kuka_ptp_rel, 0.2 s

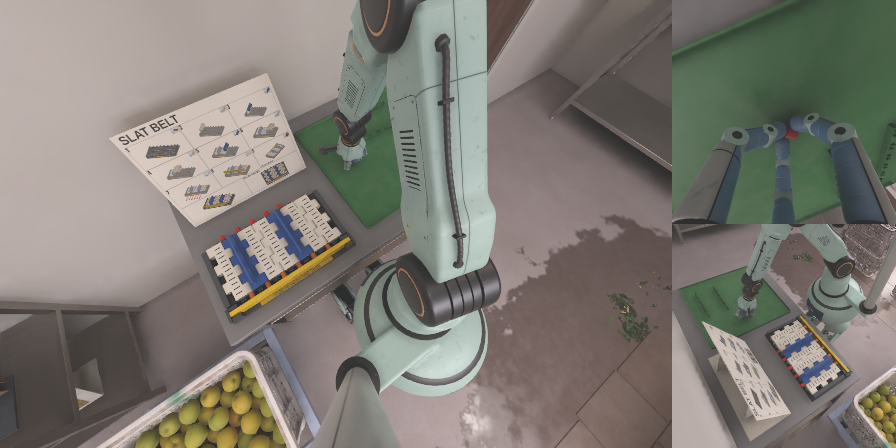R joints 15 30 120 -24 11 58, 424 -151 821, 16 -16 -97, 62 -75 23, 12, tips 0 -6 144, 17 7 145, -16 8 146. Torso joints 258. Base. Head -34 68. Camera 21 178 1481, 32 -21 -92, -55 -83 0

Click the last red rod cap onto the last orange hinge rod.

GRIP(29.7)
SET_thumb({thumb_x 0.0, thumb_y -6.4, thumb_z 0.9})
SET_index({index_x 0.5, index_y 1.3, index_z 0.8})
SET_middle({middle_x 0.3, middle_y 0.9, middle_z 0.8})
